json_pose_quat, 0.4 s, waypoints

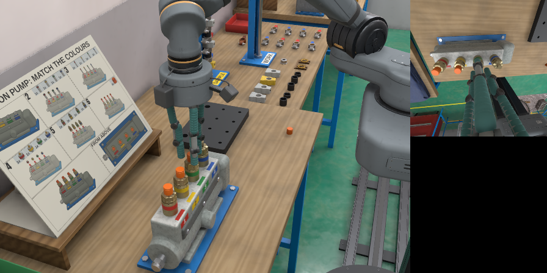R 483 247 959, 0 0 -100, 62 -78 0, 28. Base. Camera 182 950 1512, 30 -78 -56, -94 -34 -3
{"arm": {"position": [0.483, 0.247, 0.959], "rotation": [0.001, -0.945, -0.328, 0.002], "gripper": 0.028}, "base": [0.000, 0.000, 0.000]}

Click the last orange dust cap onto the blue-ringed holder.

{"arm": {"position": [0.483, 0.245, 0.964]}}
